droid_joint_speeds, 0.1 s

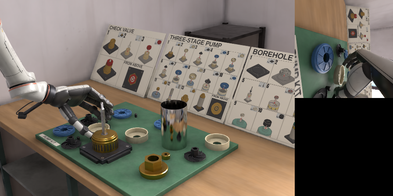R joints -43 30 113 -108 54 66, 627 252 44, 36 -61 -71, 90 44 7, 92, tips 21 10 177, 30 123 178, 6 123 178, -18 124 173, -38 125 156. Torso joints 484. Base. Camera -61 -712 594, 65 67 -36, 71 -71 -4

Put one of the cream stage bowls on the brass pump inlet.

[0.00, 0.00, 0.00, 0.00, 0.00, 0.00, 0.32, 0.000, 0.000, 0.000, 0.000, 0.000, 0.000, 0.000, 0.000, 0.000, 0.000, 0.000, 0.000, 0.000, 0.000, 0.000, 0.000, 0.000, 0.000, 0.00]
